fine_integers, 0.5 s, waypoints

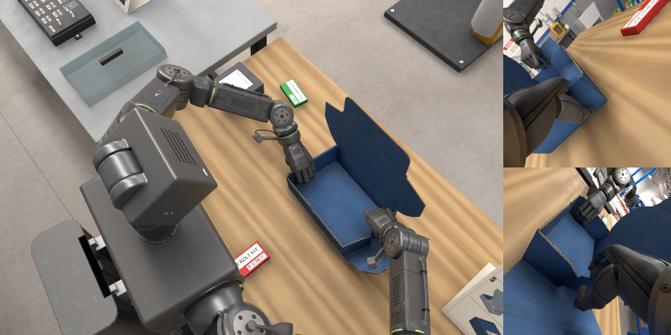R 506 -119 892, 17 -3 -98, 13 99 0, 19, tips 13 17 90, 14 62 91, 5 37 62, -8 34 55, -18 33 49. L 439 140 823, 0 -15 -99, 5 99 -15, 4, tips 14 -42 102, 17 -59 104, 3 -58 103, -11 -58 102, -23 -71 92. Base. Camera 84 -303 2034, 19 40 -90, 86 -51 -4
50605,-11882,89172,1973,29615,-210,1940,1350,1717,9040,1393,6178,9094,531,3655,6229,-835,3392,5486,-1765,3270,4914,43912,13995,82301,773,31260,-2419,370,1376,-4221,10200,1719,-5872,10405,307,-5830,10349,-1081,-5772,10185,-2349,-7126,9213,0,0,0

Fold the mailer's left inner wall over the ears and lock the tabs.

50467,-11946,89195,1974,29624,-207,1937,1322,1639,9009,1397,6186,9102,531,3647,6256,-839,3418,5501,-1760,3271,4994,43790,13933,81771,736,31386,-2459,8,1788,-7010,8342,1706,-4385,9945,393,-5254,10160,-1017,-5641,10091,-2342,-7097,9215,-1,6,0
